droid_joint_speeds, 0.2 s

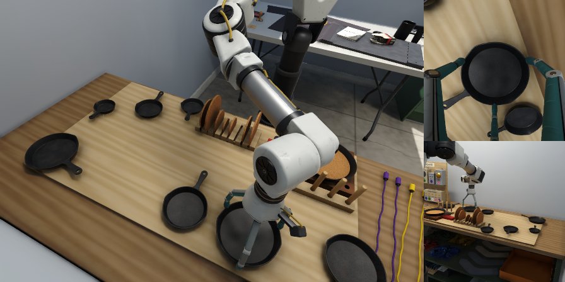R joints 57 37 -62 59 64 -82 110, 667 -409 37, 0 0 -100, -5 -100 0, 159, tips 0 -84 200, 76 44 199, -74 44 200. Torso joints 485. Base. Camera 845 -577 596, -66 18 -73, 20 98 6

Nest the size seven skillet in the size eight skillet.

[0.06, 0.17, 0.06, 0.35, 0.05, -0.22, -0.10, 0.17, 0.000, 0.000, 0.000, -0.007, -0.001, 0.000, -0.005, 0.001, 0.000, 0.000, 0.000, 0.000, 0.00]
